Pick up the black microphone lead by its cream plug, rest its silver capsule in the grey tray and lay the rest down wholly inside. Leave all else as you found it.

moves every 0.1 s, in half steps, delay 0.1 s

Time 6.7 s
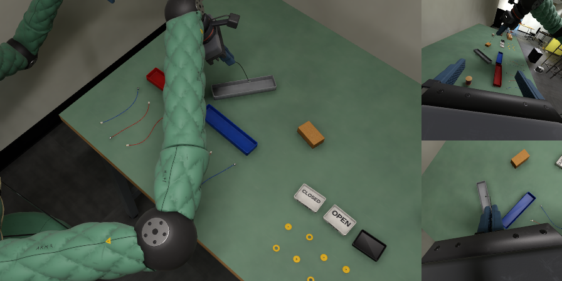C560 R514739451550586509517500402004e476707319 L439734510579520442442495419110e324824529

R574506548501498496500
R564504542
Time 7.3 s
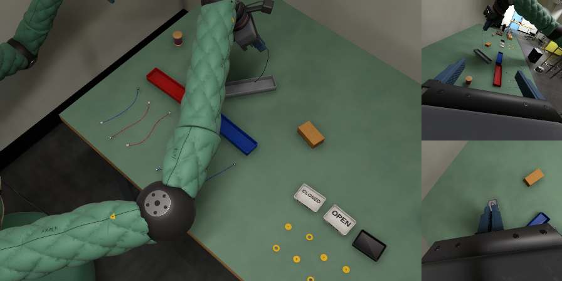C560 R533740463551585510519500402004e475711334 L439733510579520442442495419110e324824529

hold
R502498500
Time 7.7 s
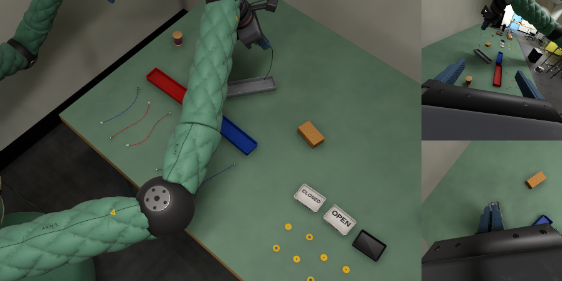C560 R535740464552585510519500402004e475712337 L439733510579520442442495419110e324824529

hold
hold
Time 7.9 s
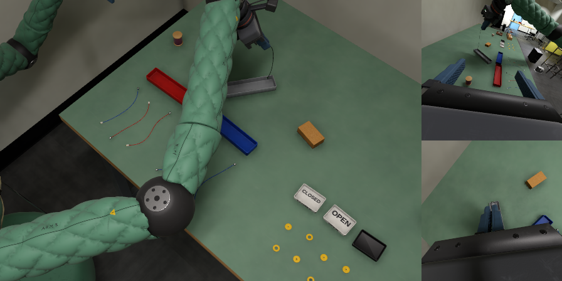C560 R535740464552585510519500402004e475712337 L439733510579520442442495419110e324824529

hold
R497496495
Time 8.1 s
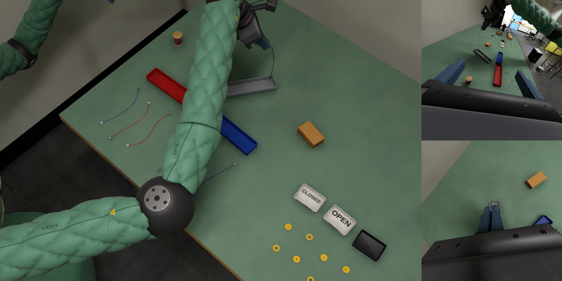C560 R535741464552585510519500402004e475712337 L439733510579520442442495419110e324824529

hold
hold
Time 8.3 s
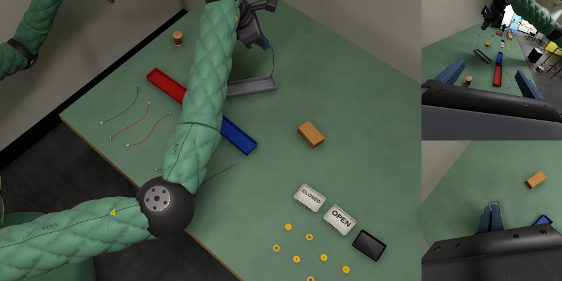C560 R535741464552585510519500402004e475712337 L439734510579520442442495419110e324824529

hold
hold
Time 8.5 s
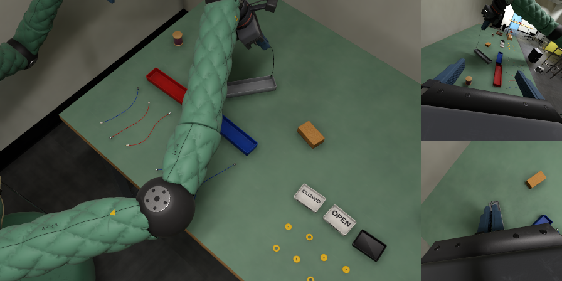C560 R535740464552585510519500402004e475712336 L439733510579520442442495419110e324824529

hold
R496514497
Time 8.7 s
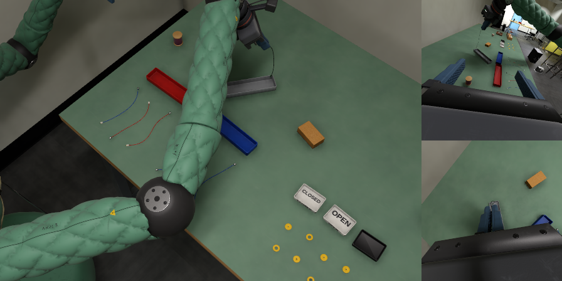C560 R535740464552585510519500402004e475712337 L439733510579520442442495419110e324824529

R492530499
R492542497
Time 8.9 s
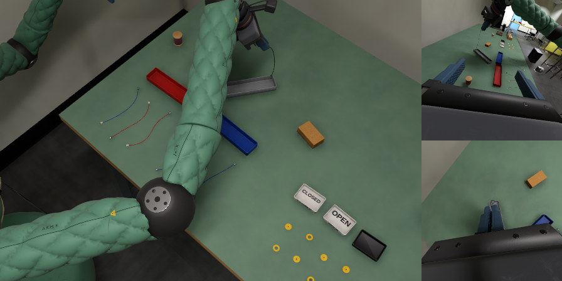C560 R534743464552585510519500402004e475712336 L439733510579520442442495419110e324824529

R491538495e503524507
R479532491e503518496
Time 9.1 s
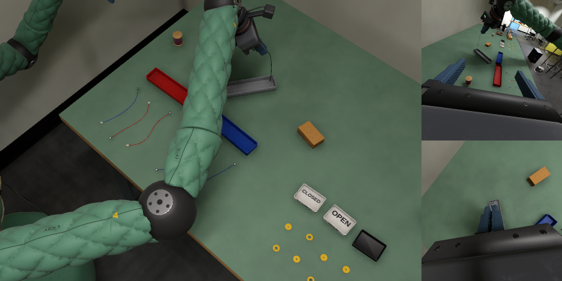C560 R534747464552585510519500402004e475715336 L439734510579520442442495419110e324824529

R463524488500498500500
R449524486
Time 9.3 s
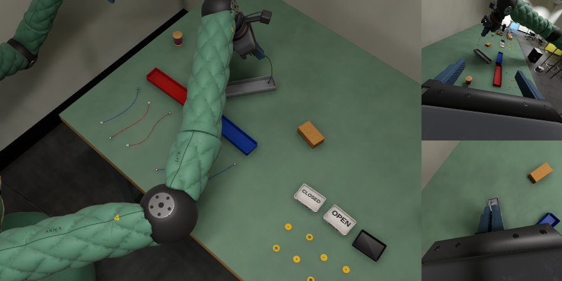C560 R531751463552585510519500402004e476716334 L439734510579520442442495419110e324824529

R441528487
R440538485
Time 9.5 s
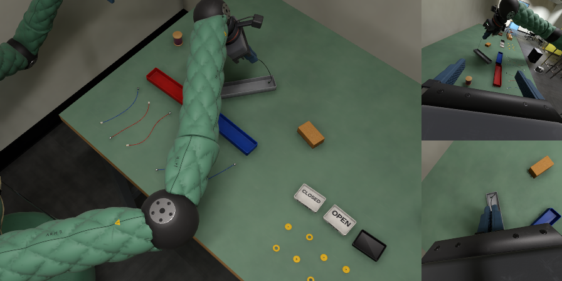C560 R526753462552585511520500402004e477717332 L439733510579520442442495419110e324824529

R440544485
R439552487
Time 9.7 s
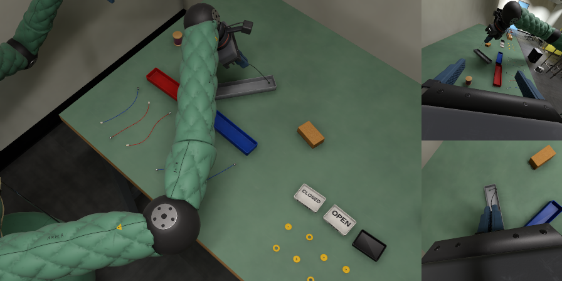C560 R520758461552585511520500402004e477719330 L439733510579520442442495419110e324824529

R445558490
R453564489e504534503
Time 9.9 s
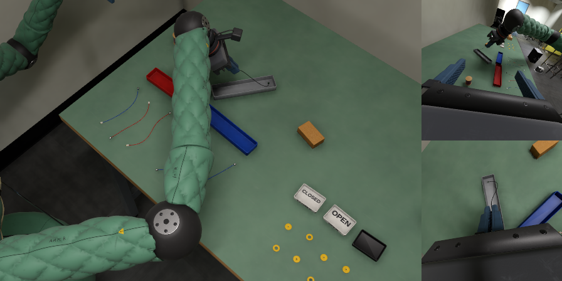C560 R514763460552585511520500402004e478721328 L439733510579520442442495419110e324824529

R461562490
R469560491
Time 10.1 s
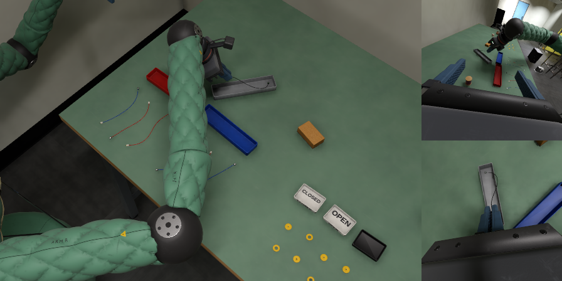C560 R509770460552585511520500402004e478724327 L439733510579520442442495419110e324824529

R479554493
R487542494
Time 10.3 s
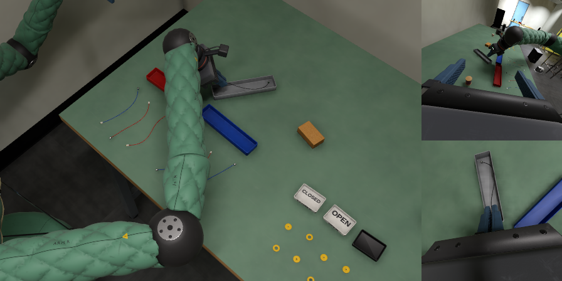C560 R506777459552585511520500402004e479727327 L439733510579520442442495419110e324824529

R490532497
R492528497
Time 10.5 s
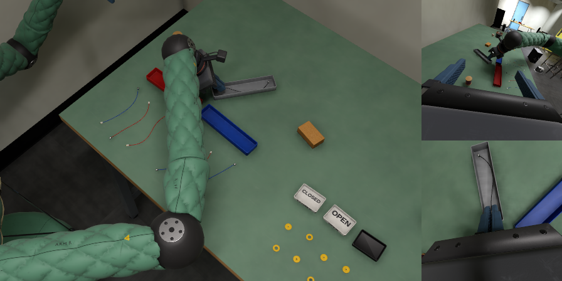C560 R506781459552585511520500402004e479730326 L439734510579520442442495419110e324824529

R494522497
R496512497
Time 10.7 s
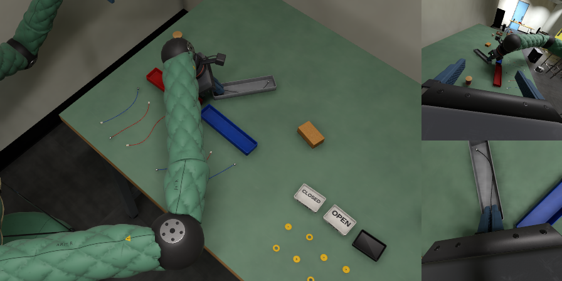C560 R505784459551585511520500402004e479732326 L439733510579520442442495419110e324824529

R498502498
hold
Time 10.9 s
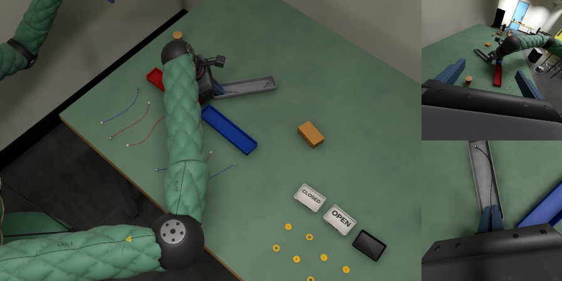C560 R505785459552585511520500402004e479733326 L439734510579520442442495419110e324824529

hold
hold
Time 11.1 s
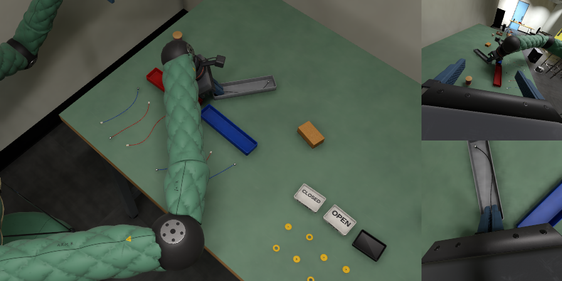C560 R505785459552585511520500402004e479733326 L439733510579520442442495419110e324824529

hold
hold
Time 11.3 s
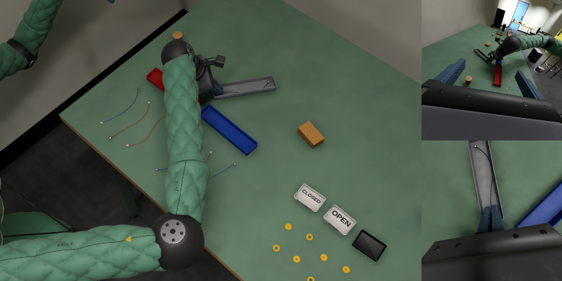C560 R505785459552585511520500402004e479733326 L439733510579520442442495419110e324824529

hold
hold
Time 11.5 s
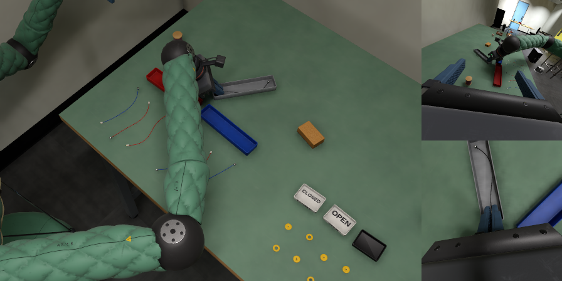C560 R505785459552585511520500402004e479733326 L439734510579520442442495419110e324824529

R498496498500500498510
R498498498500500498508
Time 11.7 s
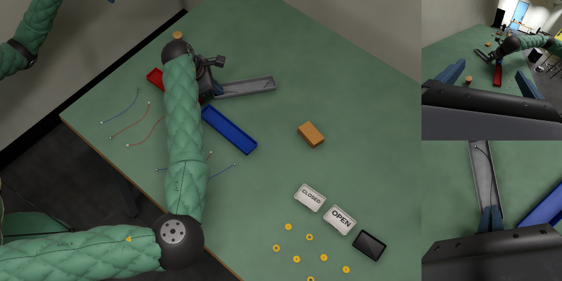C560 R505785459552585511520500402004e479733326 L439733510579520442442495419110e324824529

hold
hold
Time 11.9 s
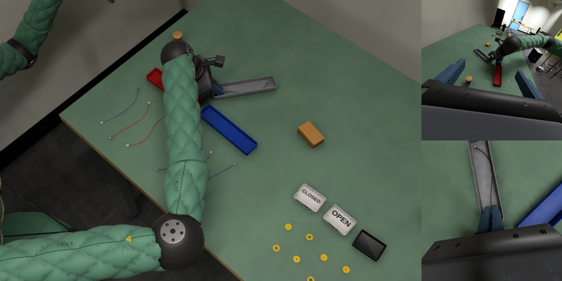C560 R505785459552585511520500402014e479733326 L439733510579520442442495419110e324824529

R498492498
R494470497
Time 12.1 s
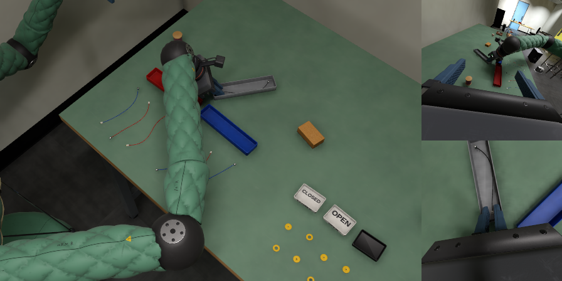C560 R505786459552585511520500402012e479733326 L439734510579520442442495419110e324824529

R490444497500500500505
R485422494
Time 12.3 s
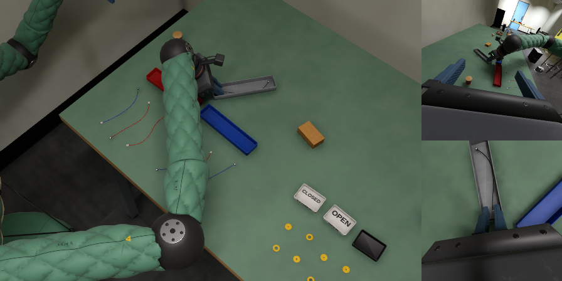C560 R504782459552585511520500402012e479732326 L439734510579520442442495419110e324824529

R477412492500500500526e495456503
R469410491
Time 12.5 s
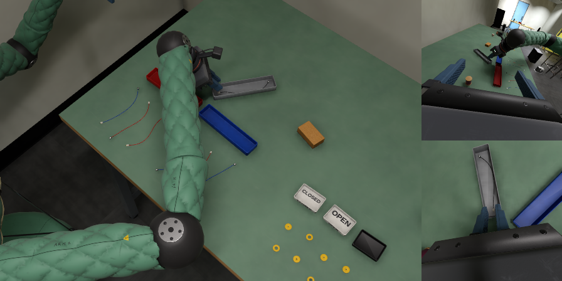C560 R503774458552585511520500402027e479728326 L439733510579520442442495419110e324824529

R465414491500500500513
R465428491
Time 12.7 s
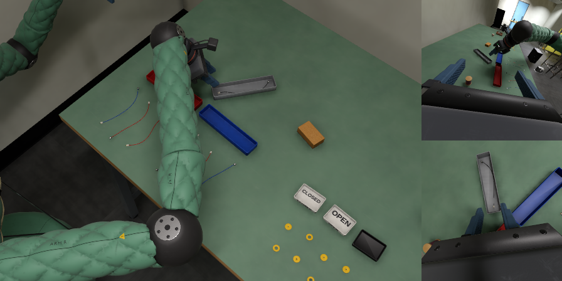C560 R499765458552585511520500402048e478723326 L439733510579520442442495419110e324824529

R469442491
R481466493
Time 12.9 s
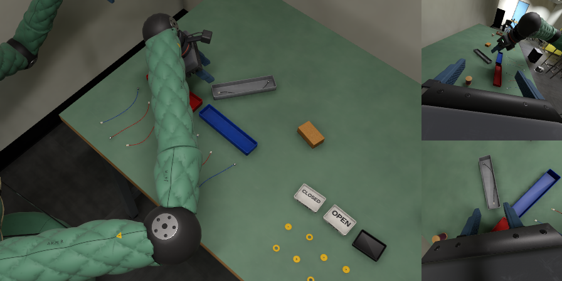C560 R496759457552585511520500402050e478719325 L439733510579520442442495419110e324824529

hold
hold
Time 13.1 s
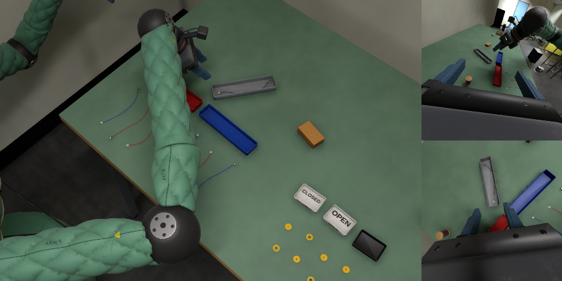C560 R494756457552585511520500402050e478717325 L439733510579520442442495419110e324824529

hold
hold
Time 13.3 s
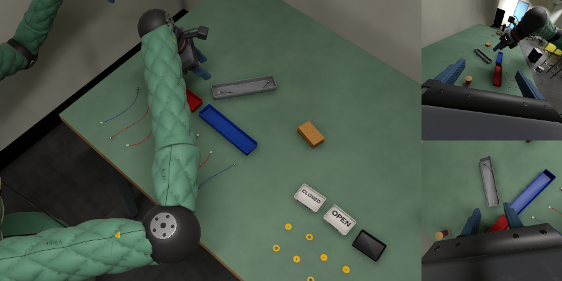C560 R494756457552585510520500402050e478717325 L439734510579520442442495419110e324824529

hold
hold
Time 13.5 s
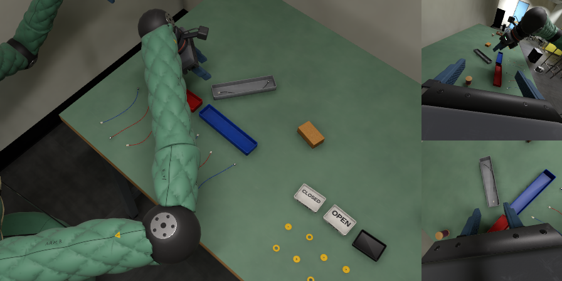C560 R494756457552585510520500402050e478717325 L439733510579520442442495419110e324824529

hold
hold
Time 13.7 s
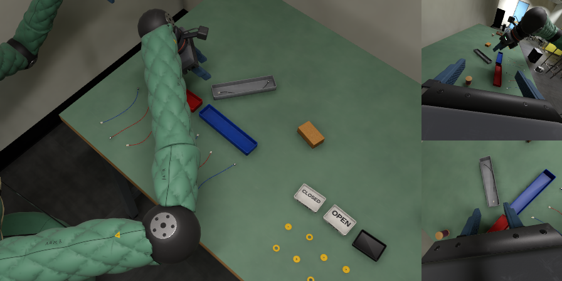C560 R494756457552585510520500402050e478717325 L439733510579520442442495419110e324824529

hold
hold
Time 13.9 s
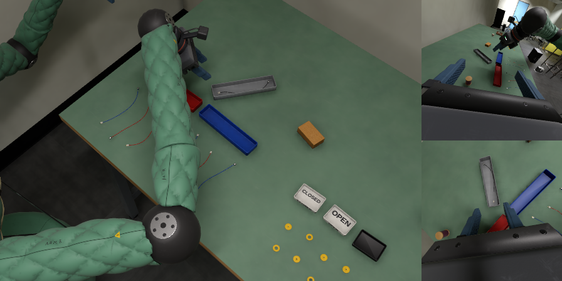C560 R494756457552585510520500402050e478717325 L439733510579520442442495419110e324824529

done
